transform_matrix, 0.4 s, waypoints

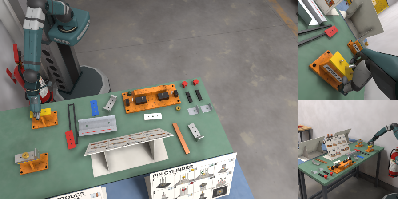R 178 -643 81, -21 -10 -97, 47 -88 -1, 31, tips 16 15 108, 16 79 108, 6 44 73. Base. Camera 864 -1049 1259, -8 50 -86, 96 27 7
matrix: 0.858 0.467 -0.212 0.178 0.457 -0.884 -0.100 -0.643 -0.234 -0.012 -0.972 0.081; gripper: 0.031; thumb: 0.016 0.015 0.108; index: 0.016 0.079 0.108; middle: 0.006 0.044 0.073
base: 0.000 0.000 0.000

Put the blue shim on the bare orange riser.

matrix: 0.858 0.467 -0.213 0.178 0.456 -0.884 -0.100 -0.644 -0.235 -0.012 -0.972 0.093; thumb: 0.017 0.015 0.108; index: 0.016 0.078 0.108; middle: 0.006 0.044 0.074
base: 0.000 0.000 -0.001
